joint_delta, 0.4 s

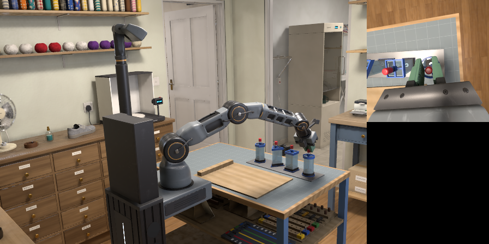R joints 27 60 51 25 41 135, 719 -270 150, 57 3 -82, 5 -100 0, 20. Torso joints 555. Base. Camera -852 -1131 695, 64 74 -22, 75 -66 -6

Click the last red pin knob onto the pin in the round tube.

R500497497496506505506 B500500500
